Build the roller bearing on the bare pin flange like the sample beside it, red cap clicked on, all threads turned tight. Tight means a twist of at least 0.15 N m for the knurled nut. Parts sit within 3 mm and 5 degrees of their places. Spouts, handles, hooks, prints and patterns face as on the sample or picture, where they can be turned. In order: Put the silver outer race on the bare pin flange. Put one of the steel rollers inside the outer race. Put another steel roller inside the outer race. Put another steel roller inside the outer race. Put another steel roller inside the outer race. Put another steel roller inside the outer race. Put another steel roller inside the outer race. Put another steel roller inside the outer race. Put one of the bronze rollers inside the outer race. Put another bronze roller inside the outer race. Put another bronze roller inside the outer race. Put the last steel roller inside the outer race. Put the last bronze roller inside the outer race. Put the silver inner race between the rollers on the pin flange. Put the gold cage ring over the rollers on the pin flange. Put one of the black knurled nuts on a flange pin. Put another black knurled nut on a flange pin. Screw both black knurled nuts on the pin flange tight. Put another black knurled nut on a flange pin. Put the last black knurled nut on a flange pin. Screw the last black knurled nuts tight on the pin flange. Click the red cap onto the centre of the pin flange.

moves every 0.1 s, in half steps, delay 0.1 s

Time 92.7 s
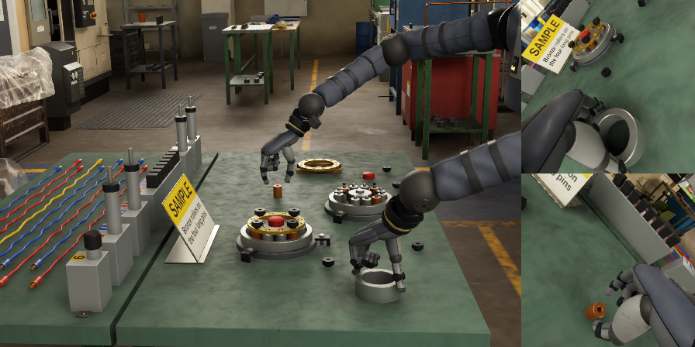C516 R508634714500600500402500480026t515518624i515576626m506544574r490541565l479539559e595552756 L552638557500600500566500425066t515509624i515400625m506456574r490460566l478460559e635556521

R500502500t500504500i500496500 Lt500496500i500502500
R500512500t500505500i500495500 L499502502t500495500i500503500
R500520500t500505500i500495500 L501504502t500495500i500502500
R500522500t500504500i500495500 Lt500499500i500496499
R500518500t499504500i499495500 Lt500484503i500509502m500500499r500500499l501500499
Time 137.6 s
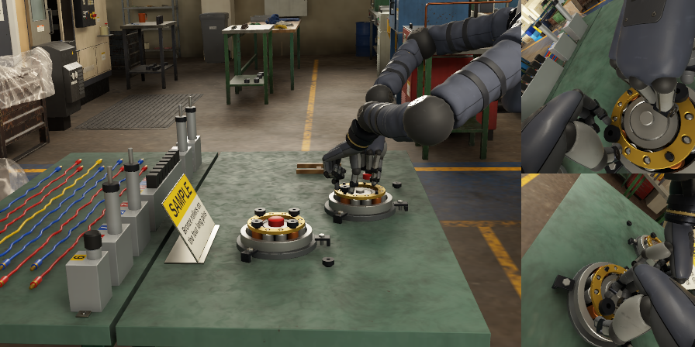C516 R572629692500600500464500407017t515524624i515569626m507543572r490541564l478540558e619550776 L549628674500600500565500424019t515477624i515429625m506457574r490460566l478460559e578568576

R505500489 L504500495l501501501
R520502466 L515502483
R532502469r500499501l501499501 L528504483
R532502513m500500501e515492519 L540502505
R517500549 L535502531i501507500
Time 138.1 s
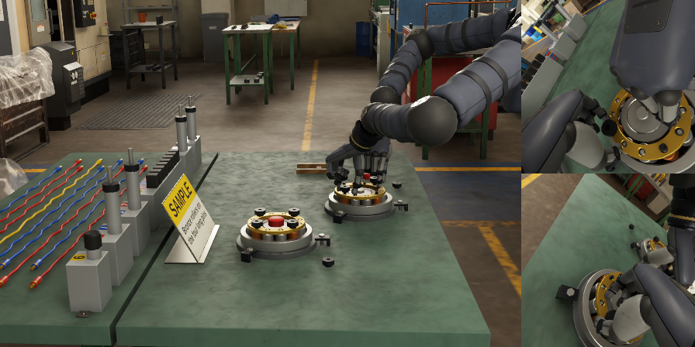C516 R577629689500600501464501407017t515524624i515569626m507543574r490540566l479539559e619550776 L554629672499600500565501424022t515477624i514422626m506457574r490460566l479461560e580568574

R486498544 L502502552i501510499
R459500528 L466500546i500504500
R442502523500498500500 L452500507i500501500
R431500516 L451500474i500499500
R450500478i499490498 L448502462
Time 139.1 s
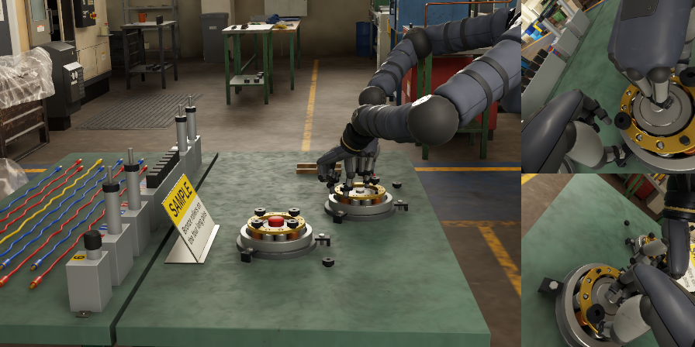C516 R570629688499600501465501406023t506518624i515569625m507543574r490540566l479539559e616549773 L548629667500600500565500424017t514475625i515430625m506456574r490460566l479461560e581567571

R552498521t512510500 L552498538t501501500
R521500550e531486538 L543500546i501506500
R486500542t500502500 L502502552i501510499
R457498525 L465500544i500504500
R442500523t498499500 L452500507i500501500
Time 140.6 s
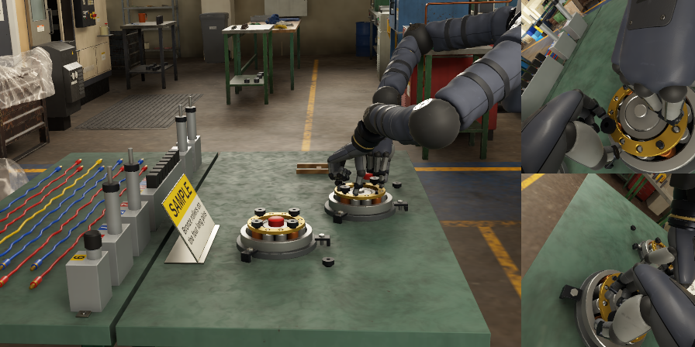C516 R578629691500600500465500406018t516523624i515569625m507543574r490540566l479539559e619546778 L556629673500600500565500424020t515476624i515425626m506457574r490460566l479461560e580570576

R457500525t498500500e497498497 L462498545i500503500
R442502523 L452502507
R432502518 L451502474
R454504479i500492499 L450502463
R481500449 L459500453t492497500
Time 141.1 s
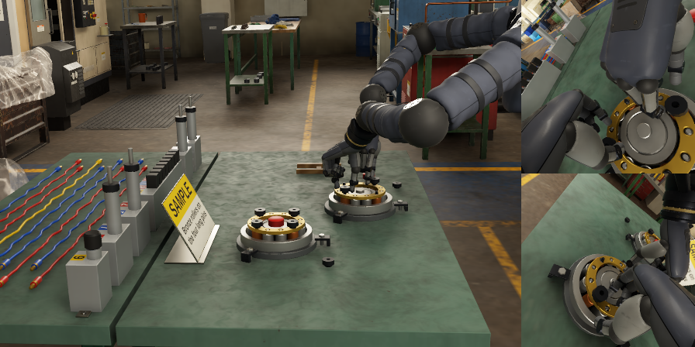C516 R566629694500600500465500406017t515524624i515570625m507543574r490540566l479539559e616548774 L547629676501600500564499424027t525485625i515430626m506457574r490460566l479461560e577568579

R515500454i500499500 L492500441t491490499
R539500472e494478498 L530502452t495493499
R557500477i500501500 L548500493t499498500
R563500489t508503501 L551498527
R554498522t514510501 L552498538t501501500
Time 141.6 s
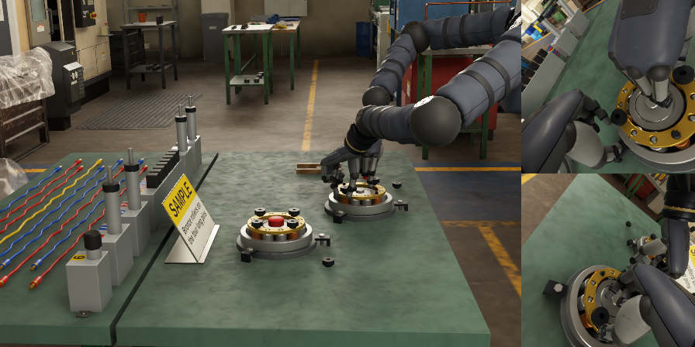C516 R575629687500600500465500406023t511518624i515570625m507543574r490540566l479539559e614544772 L551629670499600499565500424019t514475625i514425626m506457574r490460566l479461560e581568572

R521498550 L545500546
R486500542t501502500e515492519 L502500552i502510499e478510550
R459500526t498500500 L462500545i500503499
R442500523 L450502507
R435502517i498495500 L453502474
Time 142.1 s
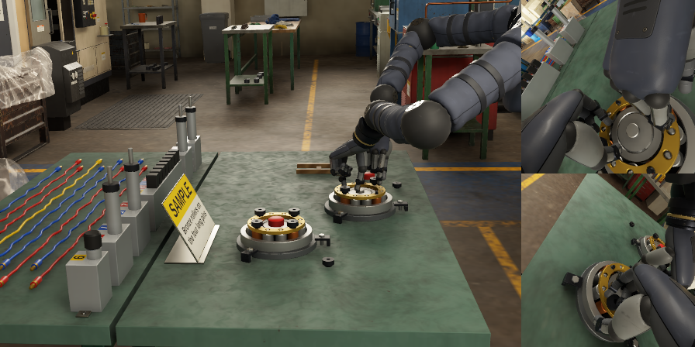C516 R573629695500600500466500406021t516525625i516577626m507543574r490540566l479539559e618545776 L552629680499600500565500424017t515476624i515431625m506457574r490460566l479461560e577570581

R455502477t499499500i499490500 L450500463i500499500
R482500447i500497500e466496459 L457500453
R514500456 L490500439t491492499
R537500471i500501500 L530500452t494492499
R557500477i500501500 L546500492t498498500
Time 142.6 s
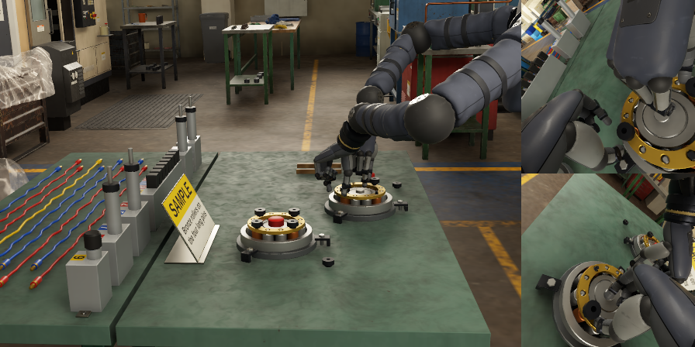C516 R568629688500600501465501406021t508520624i515569626m507543574r490540566l479539559e613543771 L547629667500600500565500424018t516476624i515430625m506456575r490460566l479461560e580566571

R565500489t508504500 L551498527t499500500
R554498522t513511500e521486529 L554498538
R521498550t505507499e528486535 L544500544
R484500541t501501500e515494519 L500500550i501510499
R457500525t499499500 L462500545i500504500
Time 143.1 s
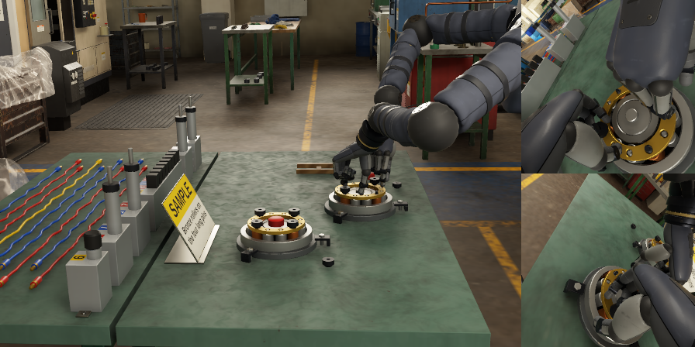C516 R577629694499600500465500406016t517525624i515570626m507543574r490540566l479539559e617540776 L555629678499600500565500424018t515476624i515429625m506457574r490460566l479461560e579571579

R443502523t498499500 L452502509i500501500e485486515
R435502517 L453502474
R454502479i499491499 L450500463
R481500449i500497499 L459500453t492497500
R514500456i500499500 L492500440t491491499
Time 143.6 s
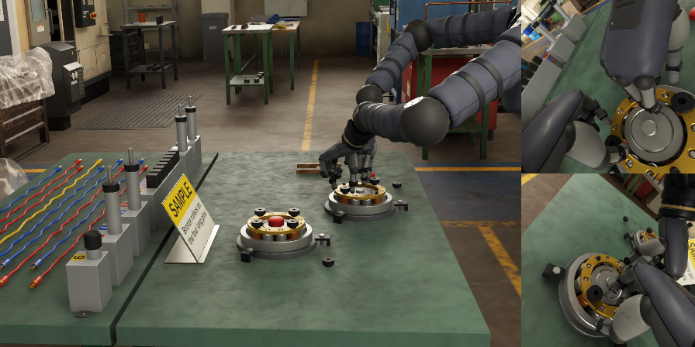C516 R566629693500600500465500406017t515524624i515570626m507543574r490540566l479539559e613544771 L546629675500600499565499424027t522485625i515430625m506457574r490460566l479461560e578567577

R539502472e491472493 L530502452t495493499
R557500477i500501500e491466493 L545500494t499498500
R563498489t508503501 L550496529
R554498522t513510500 L552496538
R522498548 L544500544
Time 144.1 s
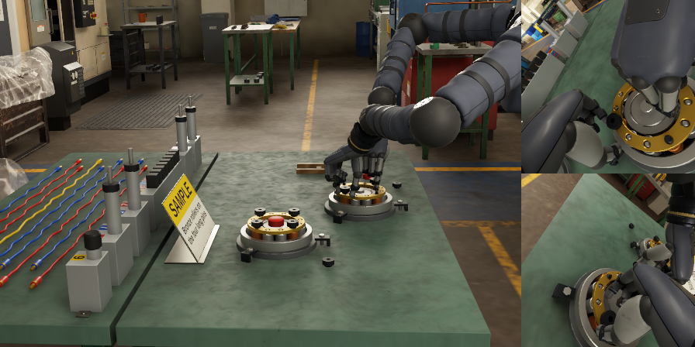C516 R576629687500600500466500406020t514521625i515570625m507543574r490540566l479539559e614538772 L552629671499600500565500424021t514476624i513423626m506457574r490460566l479461560e580569574

R486500542t501501499e515498519 L502502551i502510499
R457500527t499499500 L464500546i500503500
R442500523t498499500 L452500509
R435502517 L451502474i499499500e496476484
R455504477i499491499 L448502462
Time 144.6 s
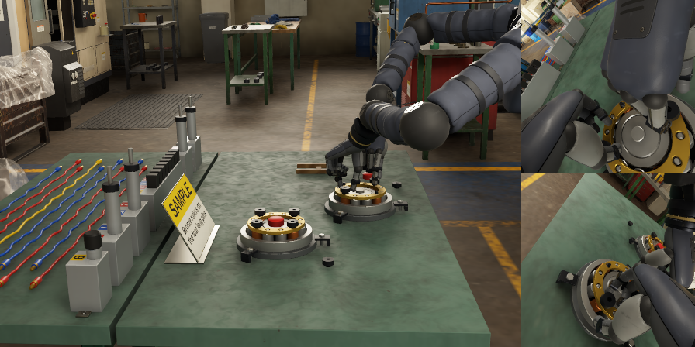C516 R569629696500600500465500406020t516524624i515574626m507543574r490540566l479539559e616542774 L550629679500600500564500424018t519476625i515431625m506457574r490460566l479461560e577570580

R482500447i500497500 L457500453
R513500456i500499500e475476470 L491500437t487492499
R537502471e489462488 L531502450t493492498
R557500477e497478497 L546500492t499498499
R560500478t507503501e501498502 L542498522t501500500
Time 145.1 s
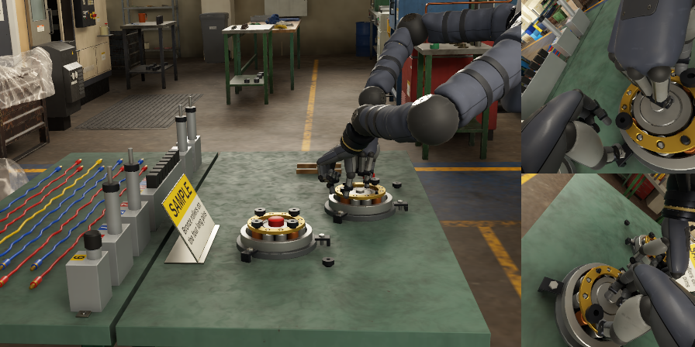C516 R569629688499600501465501406023t506518624i515570625m507543574r490540566l479539559e611537769 L548629667500600500565500424017t513475624i515430625m506457574r490460566l479461560e581566571

R540498482t513510500e501504502 L524498519
Rt507508500 Li501504500
Rt501502500 Li502508499
Li502510499
R507500512t498499500 L515500506i502511499
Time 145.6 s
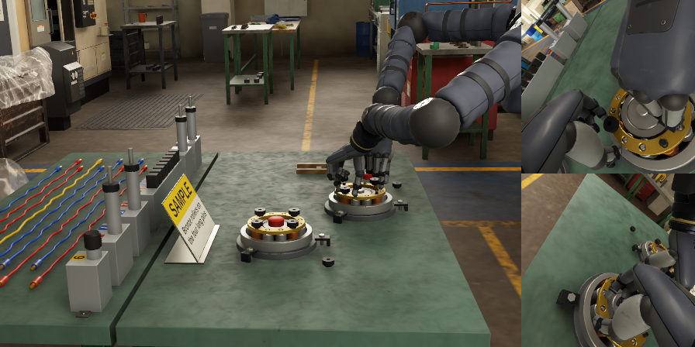C516 R576629685500600500465500406017t516525625i515570625m507543574r490540566l479539559e611538769 L551629670499600500565501424021t515476624i514424626m506457574r490460566l479461560e580568573

R518500540 L536500521i502512499
R515500556 L537500538i502514498
R487498544 L502502551i502515498
R459500526 L465500544i500502499
R442502521 L452500507i499495501
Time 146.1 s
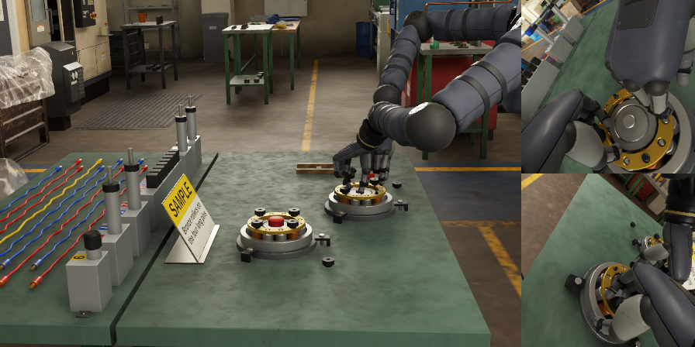C516 R576629694500600500465500406018t515524624i516570625m507543574r490540566l479539559e616539775 L554629679499600500564500424015t515476624i516437624m506457574r490460566l479461560e577572581

R431500516e493514490 L451502474i499494501
R450502479i499491499 L448502462
R481502449i500497500 L457500453
R515502454i500499500 L492500440t491491499
R537500471 L532502453t495493499i500499500e521484454
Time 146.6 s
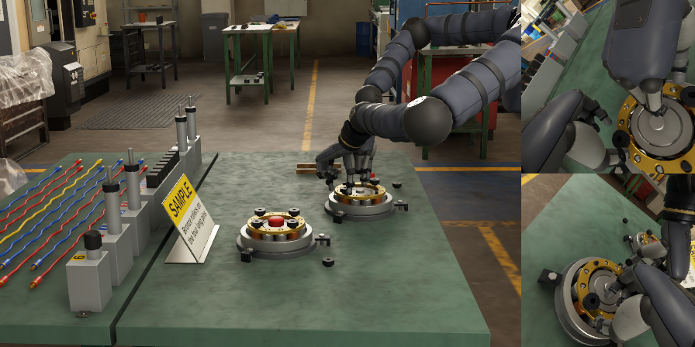C516 R566629690500600500465500406017t515524624i515569625m507543574r490540566l479539559e611540769 L544629672499600500565500424020t516479625i515431625m506456575r490460566l479461560e579567574

R557500477e497476497 L548500493t498498500
R566500488e507494510 L550496529t499500500
R554498522t512511500e522494531 L551498539
R521498550t505507499 L543502546
R484498541t501502500 L500500550i501510499
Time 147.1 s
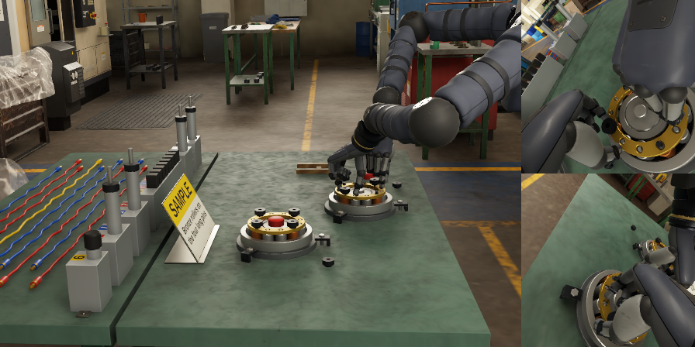C516 R578629692500600500465500406017t517525624i515569625m507543574r490540566l479539559e615537774 L556629675500600500565500424019t515476624i515428626m506457574r490460566l479461560e579571576

R457500527t499499500 L463498543i500503500
R443502523 L452502507
R435502517t499499500 L453502476
R454504479i499492499e476508468 L450502463
R481500449t499500500 L457500453t492497500
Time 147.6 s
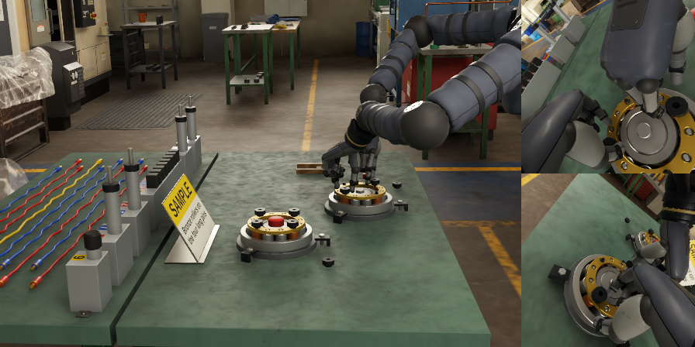C516 R566629694500600500465500406018t516524624i515570625m507543574r490540566l479539559e614542772 L547629676501600500564499424027t525485625i515430626m506457574r490460566l479461560e577569579

R513500456i500499500 L492500440t491490499
R539502472i501500500 L532504453t495492499
R558500477e497476497 L548500493t499498500
R565500489t508503500e507494510 L550496529
R556500522t515509501i499500500e522494531 L552498538t501501500
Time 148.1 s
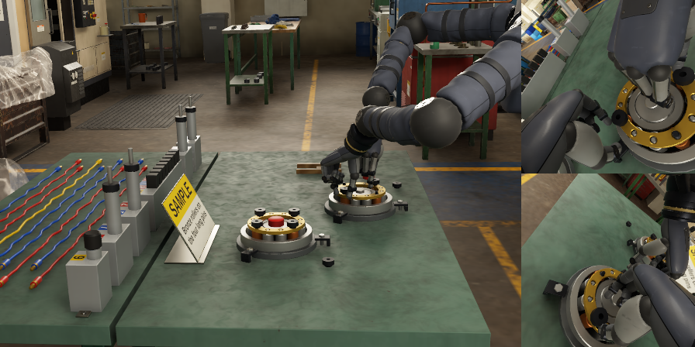C516 R575629687500600500466500406023t510518625i516570625m507543574r490540566l479539559e611537770 L551629670499600499565500424019t514475625i514426626m506457574r490460566l479461560e581568572

R522498548t508508500 L546500544e486522534
R484498541t501502500 L502500551i502510499
R457500527t498500500 L462500545i500503499
R443504525t498499500 L452504509i499500500
R434502519 L451500476i499499500
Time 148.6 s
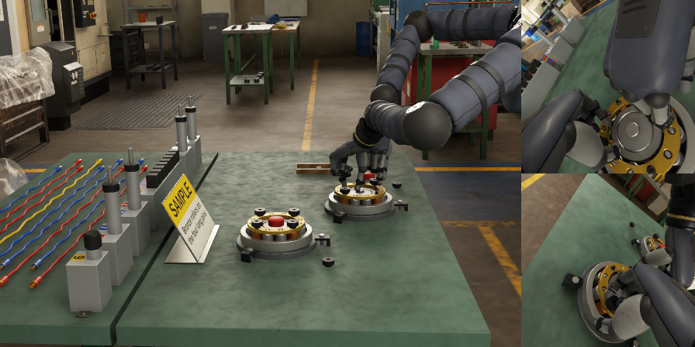C516 R571629695500600500466500406021t516525625i515577626m507543574r490540566l479539559e616540775 L551629679500600500565500424017t516476624i515431625m506457574r490460566l479461560e577571581

R452502480i500491499 L448500462i500499500
R479500448i500497500e466496457 L457500453
R513500454i500499500e475474470 L491500437t489492499
R538502469 L525500447t489489498
R557500475e497478497 L546502490t497497499
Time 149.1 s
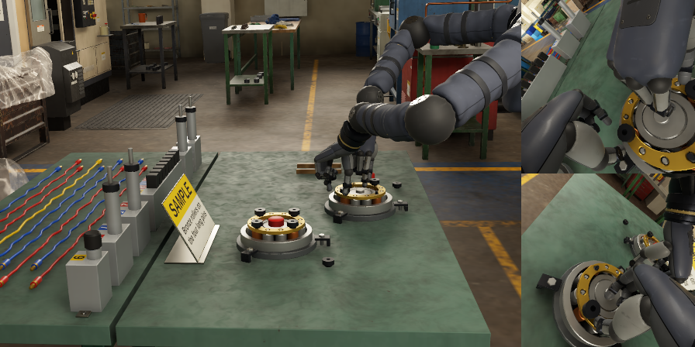C516 R567629689500600501465500406019t511522625i515569626m507543574r490540566l479539559e611538768 L546629668500600500565500424019t516477624i515430625m506456574r490460566l479461560e581567571

R565500489t508504500e507496510 L550498529t499500500
R556500524t515510500e526500534 L553498540
R524498548t508508499e530494540 L545500546i501505500
R486498542t501502500 L502500551i502510499
R457500525t498500500 L463500543i500503500
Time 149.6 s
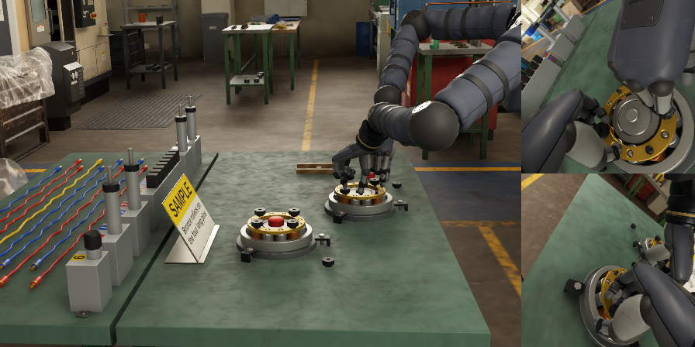C516 R577629694499600500465500406016t517525624i515569626m507543574r490540566l479539559e615537775 L556629678499600500565500424018t515476624i515430625m506457574r490460566l479461560e579572579

R442502523t498499500 L450500509
R429500517i498501500 L453502476
R424500489i496501500e477508471 L446504462
R457506461i497494499e466494457 L451504459
R507506460e475476470 L487502444t492494500
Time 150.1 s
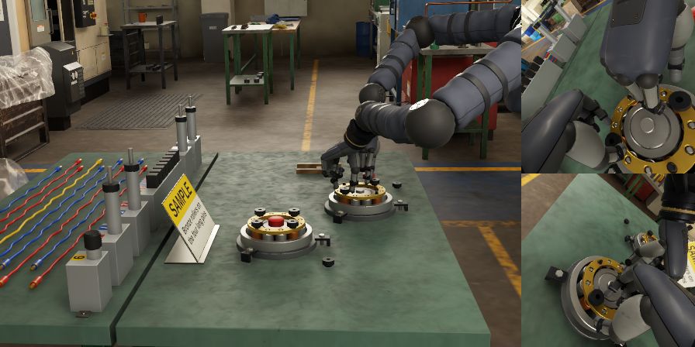C516 R566629691500600500466500406018t516524624i515570626m507543574r490540566l479539559e612542770 L544629673500600499565499424023t519482625i515430626m506457574r490460566l479461560e578568577

R541498472e487464486 L532500453t494493500e521486454
R561496474e497478497 L551496488t499498500
R559498481e503494505 L541494524t499500500
R540500507t515505502 L512500537
R507496525t518511501 L499500533
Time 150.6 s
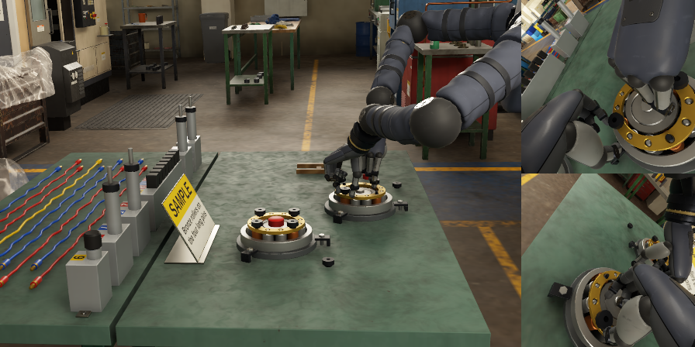C516 R575629688500600500465500406021t512521624i514571626m507543574r490540566l479539559e612537770 L550629672499600500565500424019t515476625i514428626m506457574r490460566l479461560e580569574

R485498525t506504500 L496498513
R477500514t501500500
R484500506t497499500
L498500501
hold
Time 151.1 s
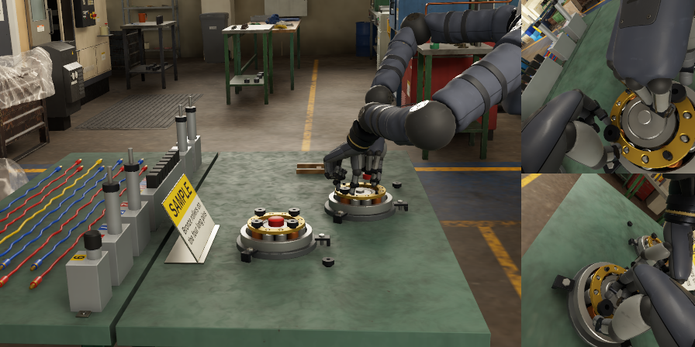C516 R572629691500600500465500406017t516524625i515570626m507543574r490540566l479539559e614539772 L550629674500600500565500424018t515476625i515430626m506457574r490460566l479461560e579570576

hold
hold
R500500500
hold
L501500502
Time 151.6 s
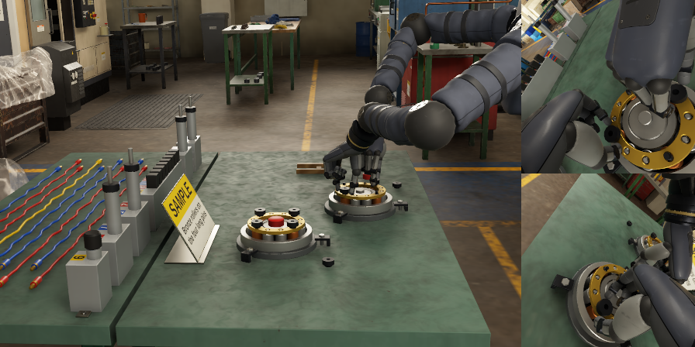C516 R572629691500600500465500406017t515524625i515570626m507543574r490540566l479539559e614539772 L550629674500600500565500424018t515476625i515430626m506457574r490460566l479461560e579570576

hold
hold
hold
R500500500500498500500t500505500i500494500 L501500498500494500500t500494500i500506500
R500500500500496500500 L499500498500488500500
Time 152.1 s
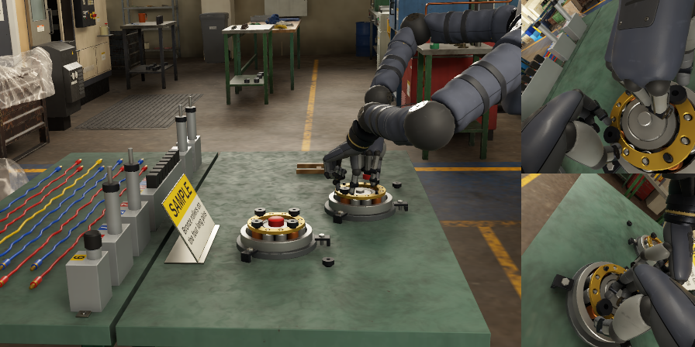C516 R572629691500600500466500406014t515526625i515567626m507543574r490540566l479539559e614539772 L550629674500600500567500426014t515474625i515433626m506457574r490460566l479461560e579570576

Rt500505500i500494500 L501500498500490500500t500494500i500506500
Rt500501500i500498500 L500498500t500499500i500506500
Rt501514496i502486495m500500499r500500499l500500499 Lt501493498i501507498
Rt503527490i505473489m500500497r500500497l500500497 L500500500t503480493i504520492m500500497r500500498l500500498
Rt504536484i507465483 Lt504467486i506531485r500500497
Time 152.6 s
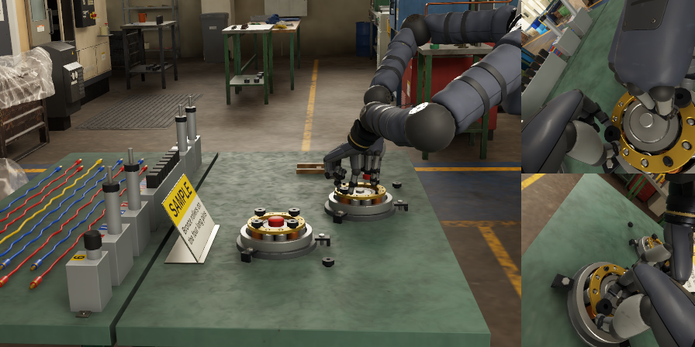C516 R571629692500600500467500406009t516529624i516564625m507543573r490540564l479539557e614540772 L550629674500600500569500428009t515471624i516437625m506456573r490460565l479461559e579571576

R502500501500502500500m500500497r500500497l501501497 L502500501500502500500t505464484i506534483m500500497l501500497
R502500501500516500500m500500497r500500497l501501498 L502498501500516500500m500500497r500500497
R502500501500530500500t502533485m500500497l501501498e500488500 L500498500500532500500m500500497r500500497l501499497
R502500499500536500500i507465483m500500497r500500497l500500498e516526517 L502500501500538500500m500500497r500500497
R502500499500546500500e533570530 L502500501500546500500m500500497r500500497l500500498
